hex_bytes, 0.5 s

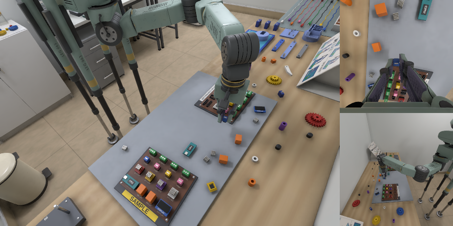R 139 484 393, 0 100 0, -88 0 48, 14. Base. Camera 570, -8 75 66, 99 10 0

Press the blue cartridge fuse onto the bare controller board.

53E7CE8007FD7F2367F0B800800800
